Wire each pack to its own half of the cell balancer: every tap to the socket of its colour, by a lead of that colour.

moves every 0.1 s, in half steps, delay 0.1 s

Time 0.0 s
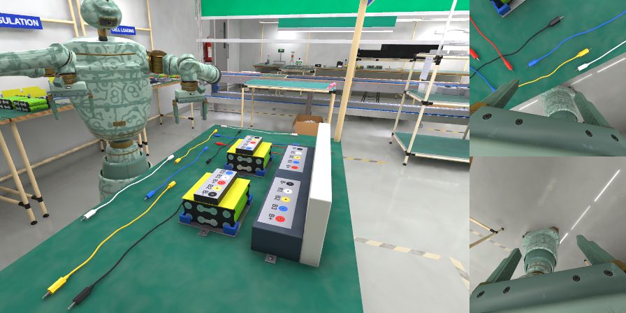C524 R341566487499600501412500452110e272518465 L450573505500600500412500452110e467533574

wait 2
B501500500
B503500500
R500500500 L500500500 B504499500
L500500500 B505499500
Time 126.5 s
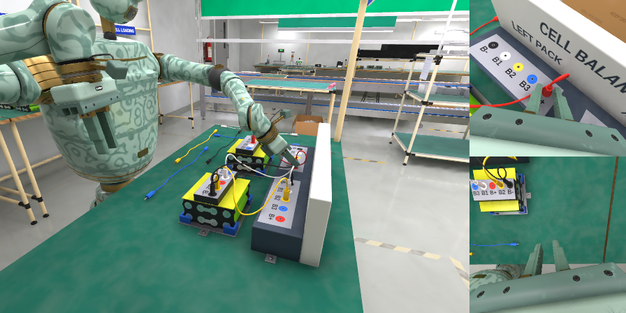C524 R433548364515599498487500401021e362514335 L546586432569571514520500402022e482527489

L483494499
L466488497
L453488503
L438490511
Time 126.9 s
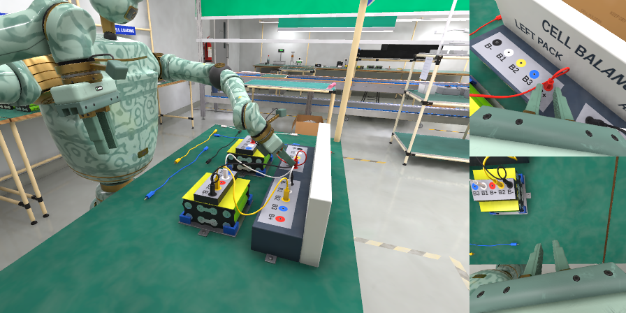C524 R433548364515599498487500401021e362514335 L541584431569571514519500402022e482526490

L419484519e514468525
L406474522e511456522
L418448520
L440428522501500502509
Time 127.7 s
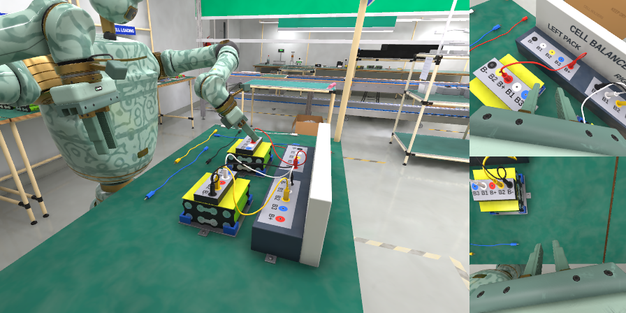C524 R433548364515599498487500401021e362514335 L512569447565576510517500401031e488507507

L465512588496508535500
L466512584496508538500
L470510578497510537500
L470510578498510538500
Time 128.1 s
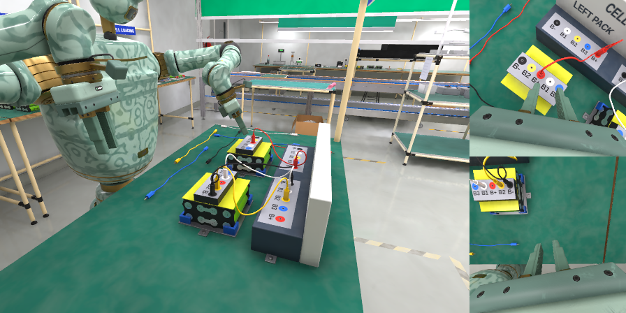C524 R433548364515599498487500401021e362514335 L505571466544590504510500400031e490507531

L470510578498510538500
L470510578498510538500
L468510577500510537500
L470510578501510538500
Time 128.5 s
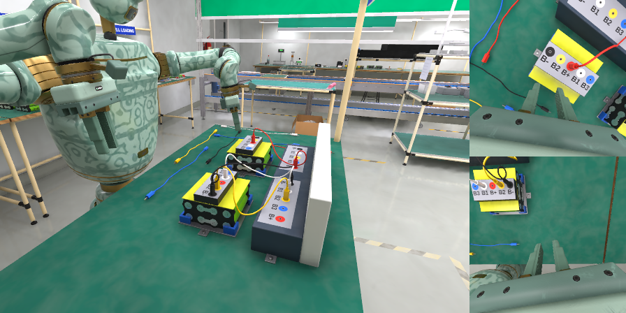C524 R433548364515599498487500401021e362514335 L499573483518598500502500400031e486511552

L470510578501512538500
L470510578501512538500
L468510580503510540500
L470510578504510539500
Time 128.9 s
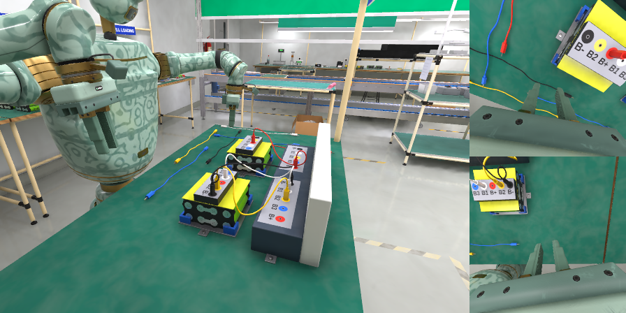C524 R433548364515599498487500401021e362514335 L492575500490600500493500400031e479514568

L470510578504510536500
L470510578506510537500
L468512577506512537500
L471512577507512536500
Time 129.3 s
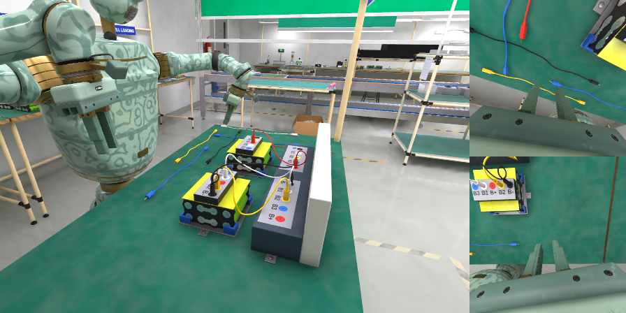C524 R433548364515599498487500401021e362514335 L485578517464593505485500401031e473517577

L470514578508510538500
L468518580508510538500
L465528588507510533500
L465534591508510528500
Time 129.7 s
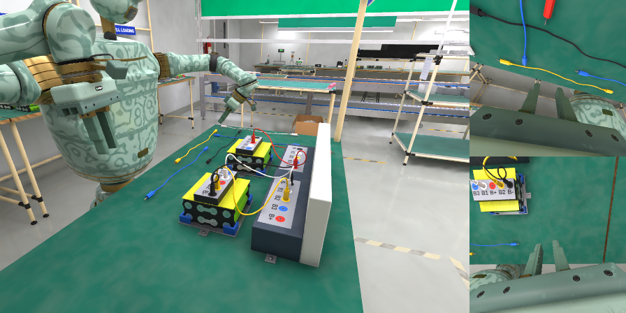C524 R433548364515599498487500401021e362514335 L479581534441580514477500403031e469519581

L468538583507506520500
L475540566505504512500
L484534546
L489524528
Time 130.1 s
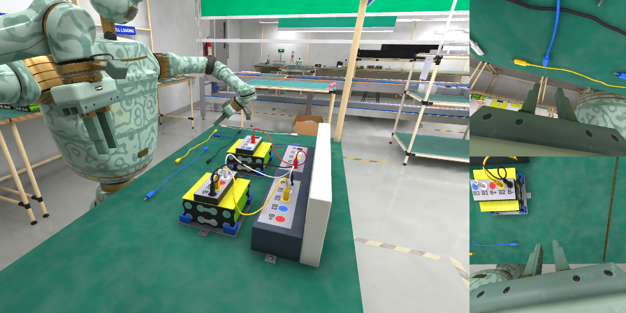C524 R433548364515599498487500401021e362514335 L472590551432571519473500404031e463523586

L493512514500500500500
L497504505
hold
hold
hold
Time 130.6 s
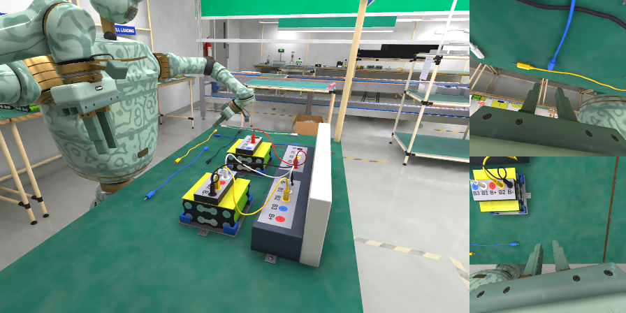C524 R433548364515599498487500401021e362514335 L471592553432571519473500404031e461524588

L506524500500502500491
L510550502500504500500
L507554502500504500500
L503546500
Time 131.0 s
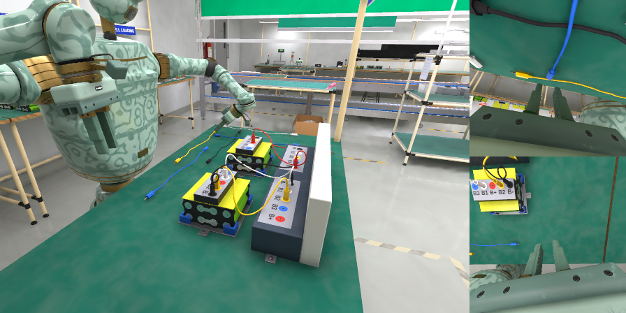C524 R433548364515599498487500401021e362514335 L473599554432570521471500404022e463526586

L500532500
L500520500
L500510500
hold
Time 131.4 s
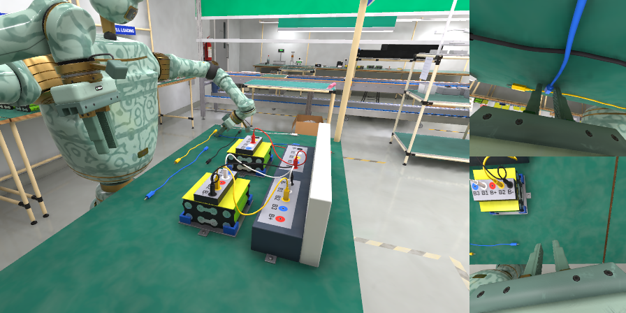C524 R433548364515599498487500401021e362514335 L473605554432570521470500404022e465529584

L500504500499500498477
hold
hold
hold
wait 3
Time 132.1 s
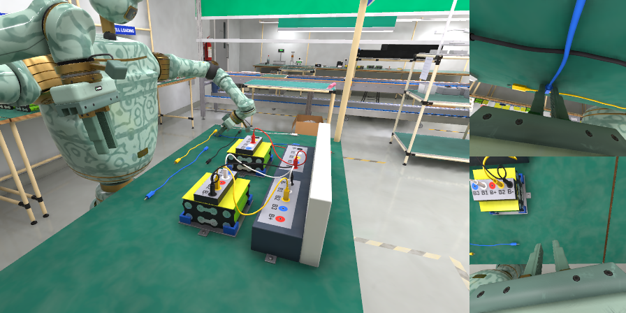C524 R433548364515599498487500401021e362514335 L473605554432571521470500405012e465529584

hold
L498480501
L502452506
L513432528
L524428553502502499500
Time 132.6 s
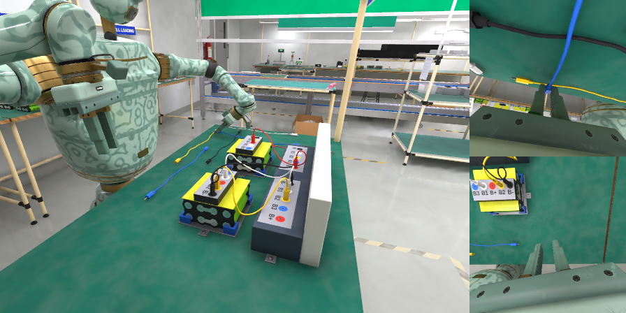C524 R433548364515599498487500401021e362514335 L474599555433571521470500405012e463527586

L535444575499502496500
L543462587498502494500
L546474594498502491500
L548482596498504488500
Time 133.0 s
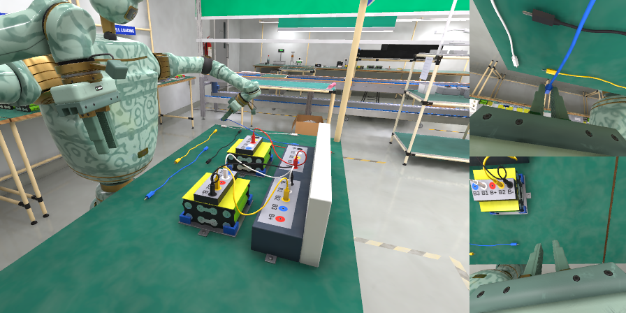C524 R433548364515599498487500401021e362514335 L482588571436574520470499405012e457523591

L548486596497506484500
L549486597496506483500
L549486600496506480500
L548486599495506478500
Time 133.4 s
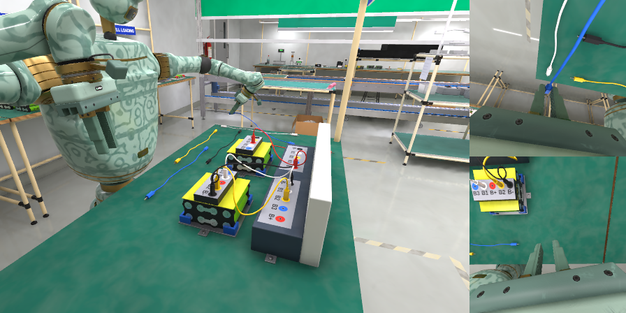C524 R433548364515599498487500401021e362514335 L493585592445582518467499406012e454523593

L548486599493506477500
L548484599493506477500
L548480596493508477500
L544470586493508477500
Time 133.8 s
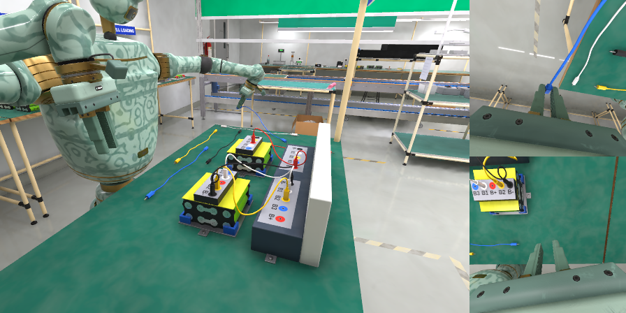C524 R433548364515599498487500401021e362514335 L503582613460590515463499407012e454522593

L530446548493506477500
L514430498493506477500
L501446446492506478500
L496470409490506479500
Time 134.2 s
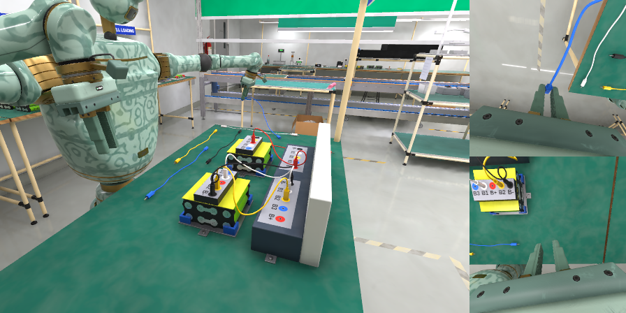C524 R433548364515599498487500401021e362514335 L508570619477597511459501409012e453520594

L493484393489506481500
L492490389486506480500
L492492389486506480500
Re500498500 L493492390486506480500e471510509
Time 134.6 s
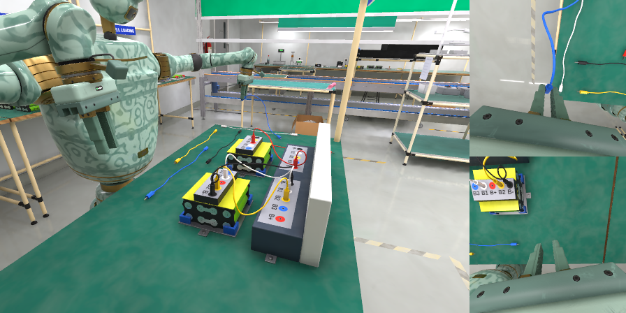C524 R433548364515599498487500401021e362514335 L507567596493600505454501411012e440521599

L492492389486506480500e475510508
L492492386486506480500e482506507
L492492389486504480500e493502504
L493494396487504482500e498502501
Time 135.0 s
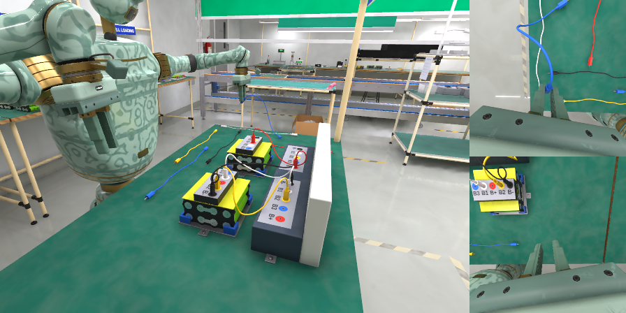C524 R433548364515599498487500401021e362514335 L505565572508600496451501413012e435522601

L495496433491504489500e498500501
Le498500501
hold
L500500500
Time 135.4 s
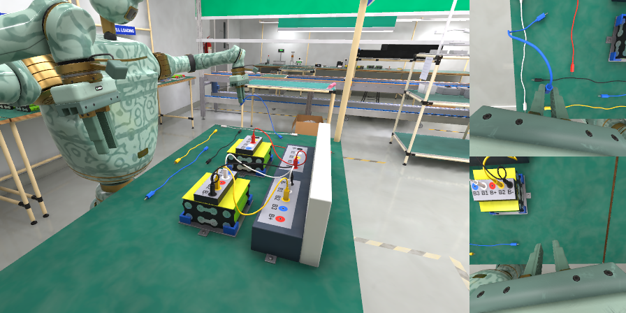C524 R433548364515599498487500401021e362514335 L505564561515599491449500414012e435522601

L501498492500500497500
L497496453495502491500
L493494411489504483500
L493492393489506481500
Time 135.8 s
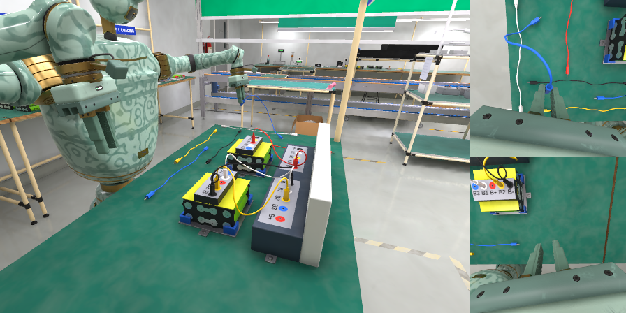C524 R433548364515599498487500401021e362514335 L505564554519597489448500414012e435522601

L492490389487506479500
L493492390486506480500
L493492387485508479500
L493490387485508479500
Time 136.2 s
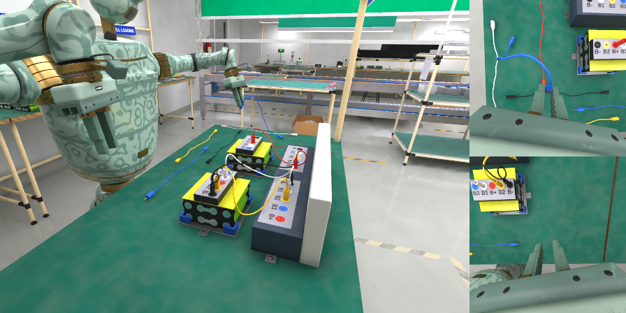C524 R433548364515599498487500401021e362514335 L503563530533592479445501417012e441521599

L493490390484506482500
L492492389484506482500e565484465
L492492386484506482500e571478457
L493490387486506480500
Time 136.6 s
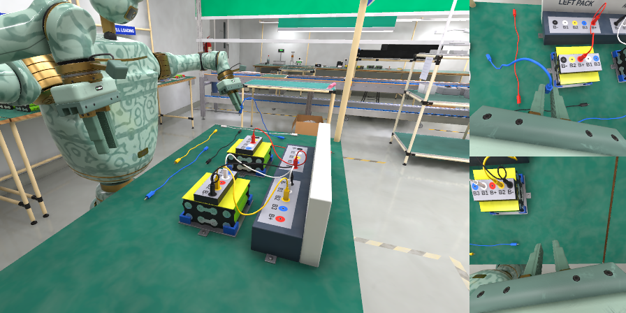C524 R433548364515599498487500401021e362514335 L502561506544584468441500419012e453519593

L493492390487506485500
L495494389488506486500
L496496390490504488500
L501506391492502491500
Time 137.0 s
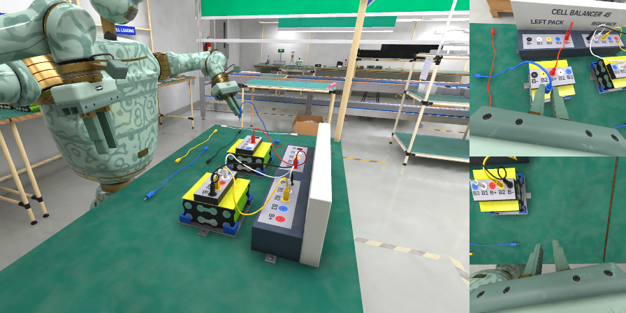C524 R433548364515599498487500401021e362514335 L501560482552575459438500422012e470515579

L509518397494502492500
L517530412495502494500
L524540435
L524542461
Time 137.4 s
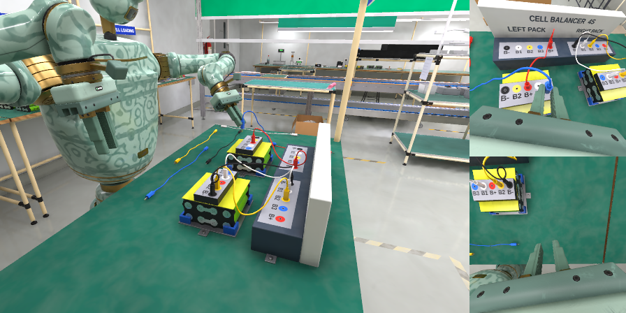C524 R433548364515599498487500401021e362514335 L503565461554571456437500422012e484517558

L523540478
L517530489499500498500
L512520495e502508496
L506510498
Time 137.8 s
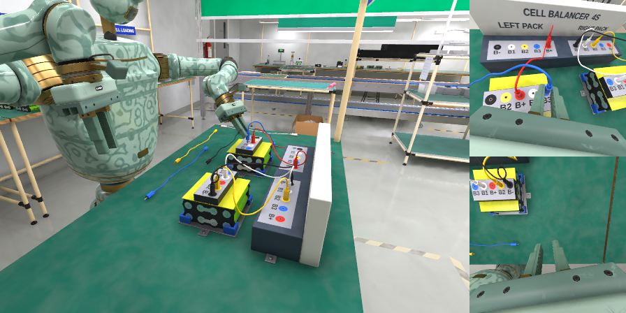C524 R433548364515599498487500401021e362514335 L508572457555571455437500422012e487523552

hold
L500500500
hold
hold
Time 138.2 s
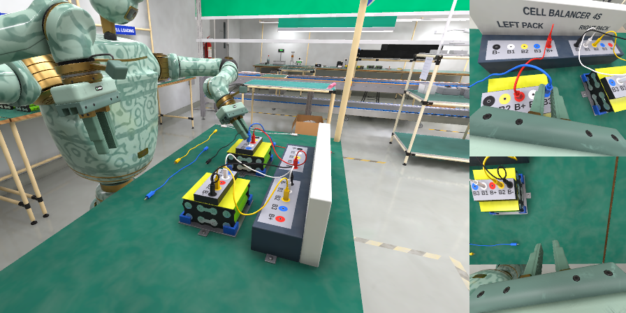C524 R433548364515599498487500401021e362514335 L508573456555571455437500422012e487523552

L502504499
L502510496
L500520497
L500524500
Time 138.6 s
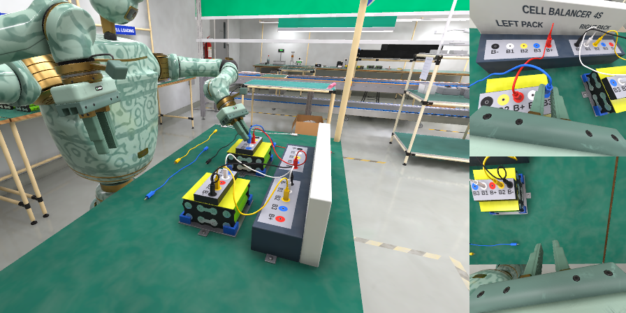C524 R433548364515599498487500401021e362514335 L509575456555571455437500422012e487524551

L500516500
hold
hold
hold
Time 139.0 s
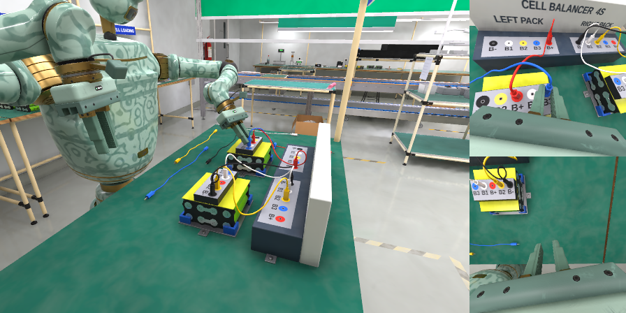C524 R433548364515599498487500401021e362514335 L509578456555570455437500422012e487526551

L500510500
L500518500
L500522500
L500526500
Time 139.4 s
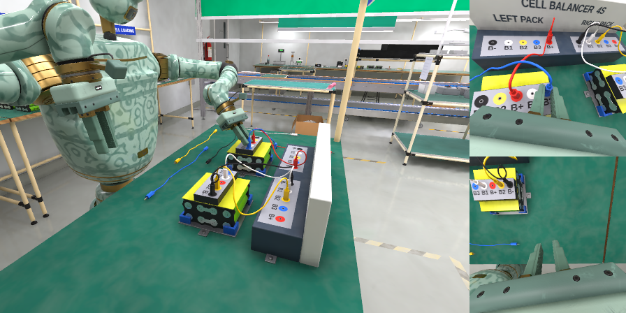C524 R433548364515599498487500401021e362514335 L509579456556570455437501422012e487527551

L500524500
hold
hold
hold
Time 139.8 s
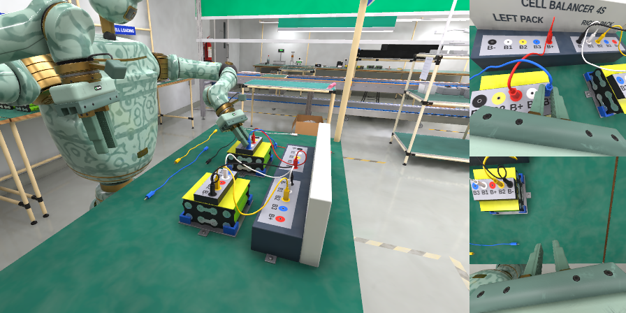C524 R433548364515599498487500401021e362514335 L509580456557569455437501422012e487528551

L500514500
L500504500
L500500500
L500496500
hold
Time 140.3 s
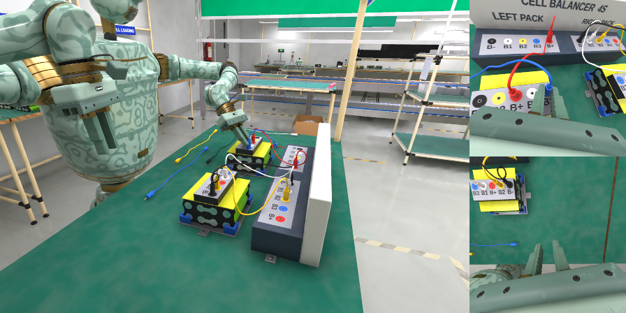C524 R433548364515599498487500401021e362514335 L509580456555570455437500422012e487528551

hold
L498496501500500500510
L498496501500500500507
hold
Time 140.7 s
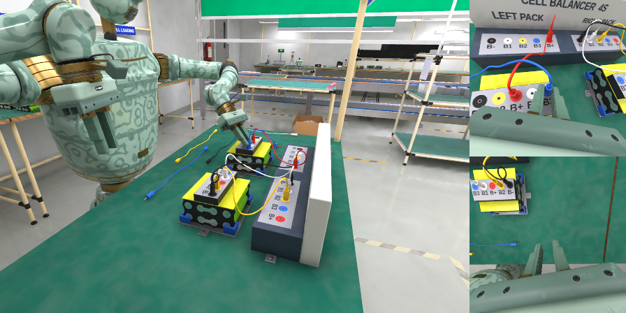C524 R433548364515599498487500401021e362514335 L509579456555571456437500422023e487527551

hold
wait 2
L492476506
L485450513e497464518
L476426521e493448519
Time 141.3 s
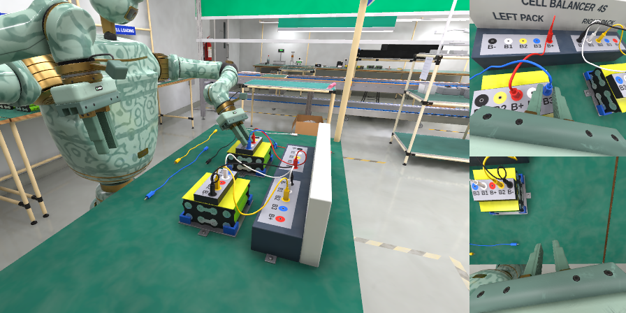C524 R433548364515599498487500401021e362514335 L508577456555571456437500422019e487526551

L474414528503500503500
L492436543509502511500
L514468556517504520500
L527496556521508524500
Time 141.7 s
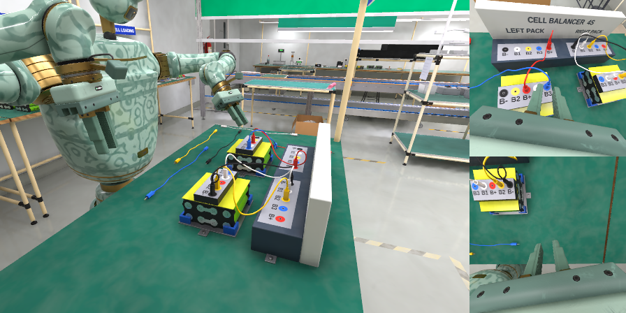C524 R433548364515599498487500401021e362514335 L504562463552574457436500423019e484515558

L527510548522514526512
L525514542522518526500
L525514539522520523500
L524514537523520520500
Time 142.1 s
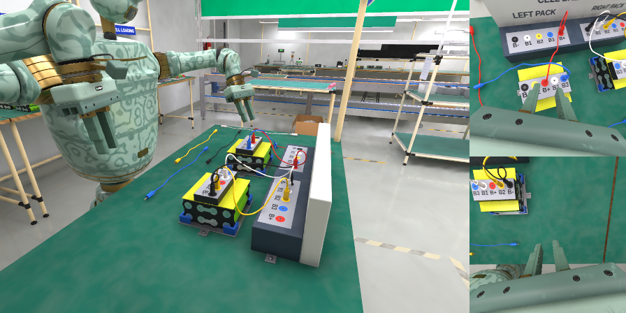C524 R433548364515599498487500401021e362514335 L510563474533588466429500429031e481512564

L523514536524520519500
L523514536526522518500
L524514537524522516500
L524514537524522516500
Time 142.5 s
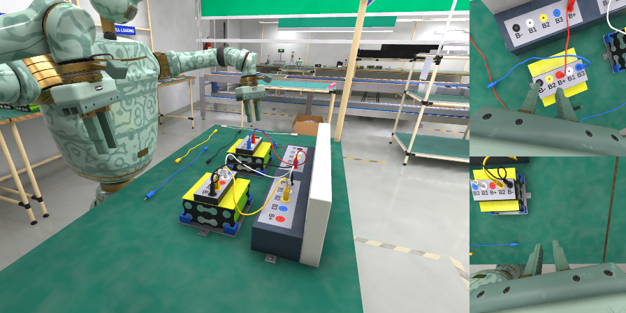C524 R433548364515599498487500401021e362514335 L516566482515597479419500442031e482511561

L524514537526522515500
L524514535527522513500
L523516536529522512500
L524514537529522509500
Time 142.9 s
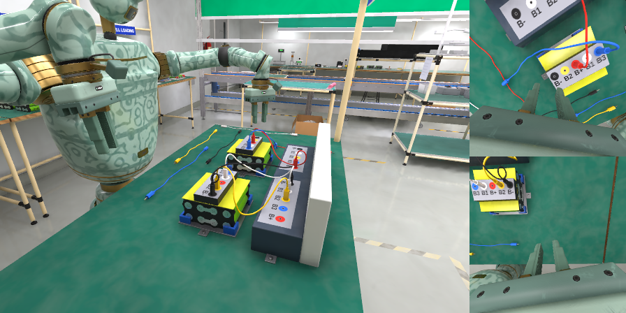C524 R433548364515599498487500401021e362514335 L521569490501600497410499456031e485510555

L524514537529522509500
L523514536529522509500
L523514536529520507500
L523514536528522505500
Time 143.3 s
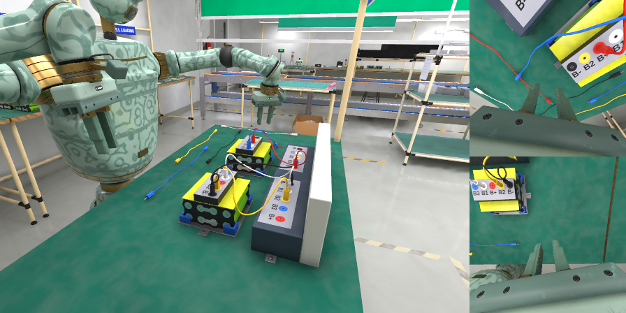C524 R433548364515599498487500401021e362514335 L526573498494598519404499472031e488511546

L523514536528522505500
L523514536529522504500
L524516535531522502500
L523518533530522501500
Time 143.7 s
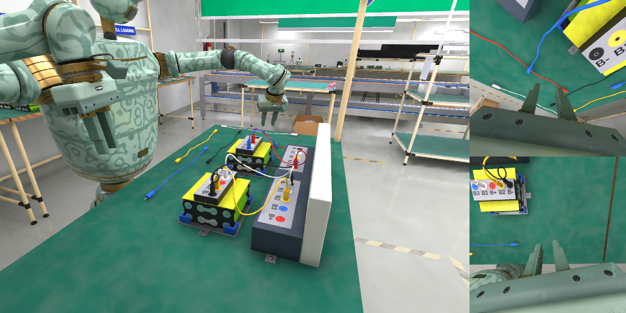C524 R433548364515599498487500401021e362514335 L532576506495591541401499489031e490513539

L523520536530522498500
L523526539530522498500
L527532540527522498500
L528540542521520497500
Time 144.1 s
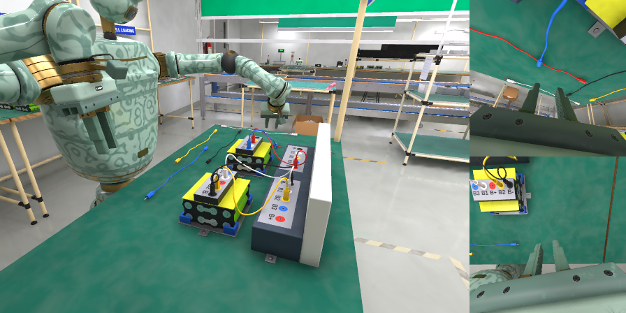C524 R433548364515599498487500401021e362514335 L537581514503579561400500505031e491517534

L527546540516514497500
L520538533509508498500
L511528519
L505516509
